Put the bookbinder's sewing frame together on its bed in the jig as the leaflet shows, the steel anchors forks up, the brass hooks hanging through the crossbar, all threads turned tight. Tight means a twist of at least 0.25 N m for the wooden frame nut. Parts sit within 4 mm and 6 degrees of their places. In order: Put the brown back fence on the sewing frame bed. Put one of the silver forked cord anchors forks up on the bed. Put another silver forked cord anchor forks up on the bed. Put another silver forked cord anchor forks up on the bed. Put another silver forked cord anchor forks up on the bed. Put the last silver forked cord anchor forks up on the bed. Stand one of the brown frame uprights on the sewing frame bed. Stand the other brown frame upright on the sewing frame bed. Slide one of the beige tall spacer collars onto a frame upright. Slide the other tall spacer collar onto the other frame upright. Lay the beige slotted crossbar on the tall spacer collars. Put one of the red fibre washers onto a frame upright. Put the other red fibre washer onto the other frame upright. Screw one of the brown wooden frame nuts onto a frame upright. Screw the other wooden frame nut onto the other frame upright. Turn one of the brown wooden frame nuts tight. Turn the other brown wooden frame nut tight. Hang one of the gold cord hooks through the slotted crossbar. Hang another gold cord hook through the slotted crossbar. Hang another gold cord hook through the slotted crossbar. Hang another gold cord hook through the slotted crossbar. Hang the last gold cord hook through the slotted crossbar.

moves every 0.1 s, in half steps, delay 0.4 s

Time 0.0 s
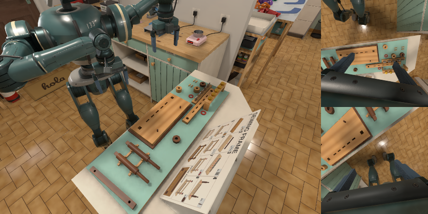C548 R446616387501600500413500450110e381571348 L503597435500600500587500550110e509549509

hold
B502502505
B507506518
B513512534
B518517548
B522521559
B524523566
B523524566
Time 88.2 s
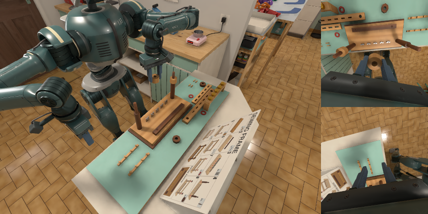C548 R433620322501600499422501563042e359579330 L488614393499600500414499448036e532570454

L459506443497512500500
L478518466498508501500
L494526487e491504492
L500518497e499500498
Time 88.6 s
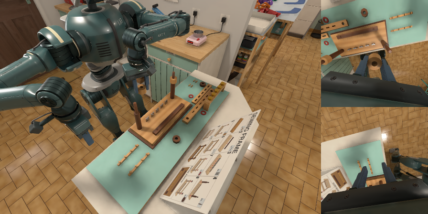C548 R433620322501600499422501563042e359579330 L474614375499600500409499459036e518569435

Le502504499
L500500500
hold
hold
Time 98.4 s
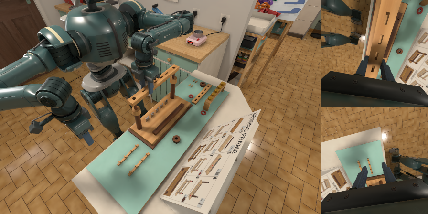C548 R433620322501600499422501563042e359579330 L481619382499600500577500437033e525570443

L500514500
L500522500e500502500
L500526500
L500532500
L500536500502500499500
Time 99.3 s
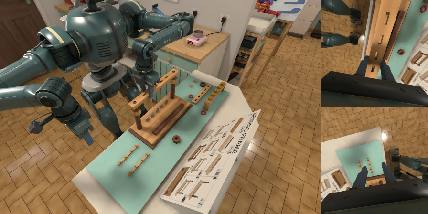C548 R433620322501600499422501563042e359579330 L481626382499600500577500437033e525573443

hold
L500504500500500500512
hold
hold
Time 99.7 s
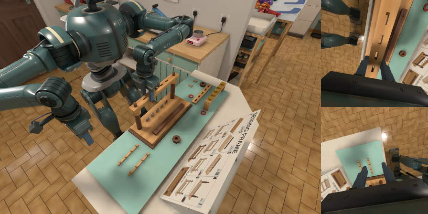C548 R433620322501600499422501563042e359579330 L481630382499600500577500436033e525575443

hold
L500496500
L500486500
L501474502
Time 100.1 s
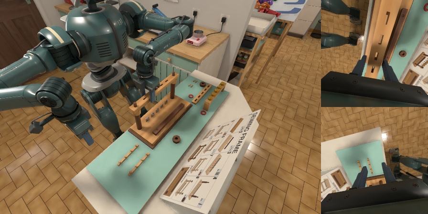C548 R433620322501600500422501563042e359579330 L481631382499600500577500436045e526576443

L508460507500496500503
L518450513500492500500
L541464531500480500500
L563482547500470500500
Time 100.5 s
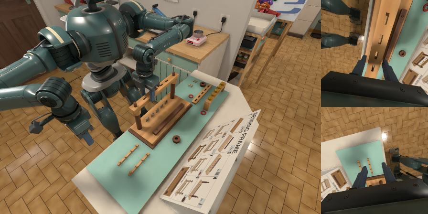C548 R433620322501600500422501563042e359579330 L481629382499600500577500436045e525575443

L575492558500464500500e541492577
L581492563500460500500
L583494564500460500500
L581494566502460499500
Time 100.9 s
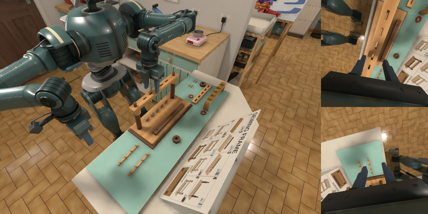C548 R433620322501600500422501563042e359579330 L488621387500600500584500446048e528571448

L581494566503460500500
L581494563501460502500
L583494564500460500500e509498585
L583494564500460500500e504498582
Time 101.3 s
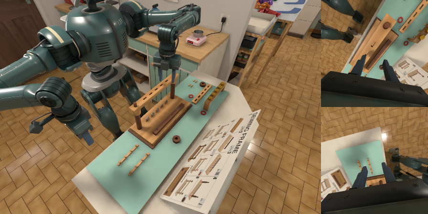C548 R433620322501600500422501563042e359579330 L506619400500600499596500473048e537570466

L580496564500460500500e499500575
L579502563502462499500
L570524554502468499500
L553552540500476500500
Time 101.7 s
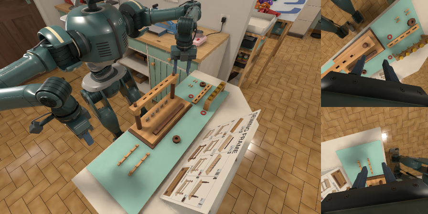C548 R433620322501600500422501563042e359579330 L524617415499600499600501504048e541571486

L530578522500484500500
L512596508
L503604500
L502604499e500534497
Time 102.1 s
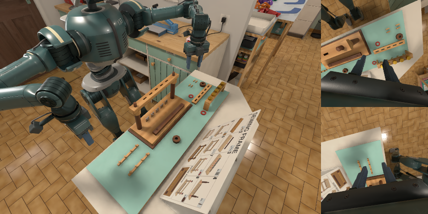C548 R433620322501600500422501563042e359579330 L540621427499600500595501530048e540573501

L502602499e499534493
L500602500e500536490
L500594500e500532487
L500576500
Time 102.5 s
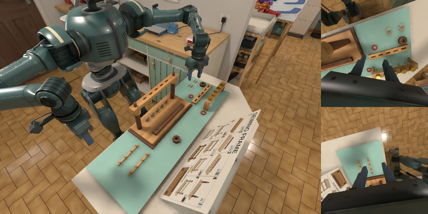C548 R433620322501600499422501563042e359579330 L543642429499600500594501535048e540581504

L500554500
L498536501
L500516500
hold
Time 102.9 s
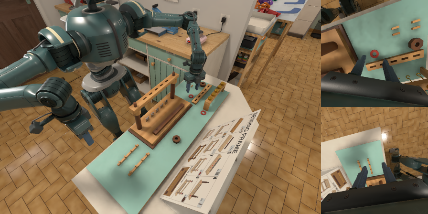C548 R433620322501600499422501563042e359580330 L543664429499600500594501535048e540589502

hold
L500500500
hold
L500504500
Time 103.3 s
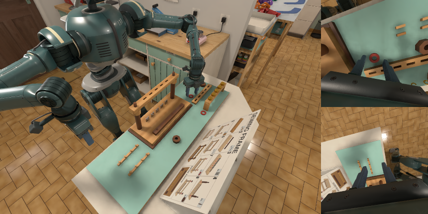C548 R433620322501600499422501563042e359579330 L543671429499600499594501535048e540592501

L500512500
L500518500502498499500
L500518500
L500512500
L500506500
hold
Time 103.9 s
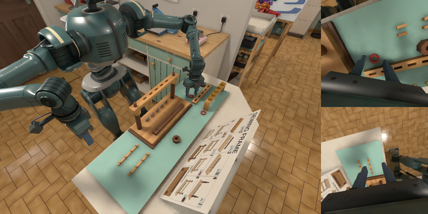C548 R433620322501600499422501563042e359579330 L543672429499600500594501535048e540593501

L500502500500500500460
L500502500500500500460
L500502500500500500460
L503502500500500500463
hold
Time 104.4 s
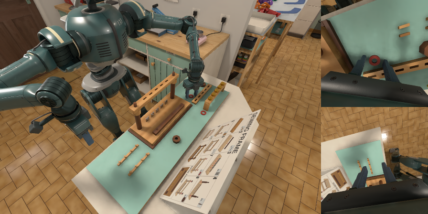C548 R433620322501600499422501563042e359579330 L543674429500600500593500536048e540594500

hold
L501494502
L501482502
L500462500
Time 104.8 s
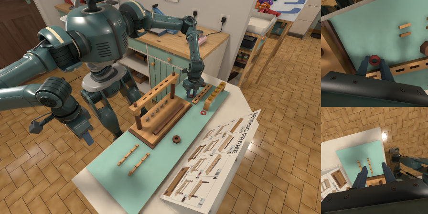C548 R433620322501600499422501563042e359579330 L543674429499600500594501535031e540594500

L500440500
L496422498500502500500
L492406496500504500500
L483398495500510500500e502458506
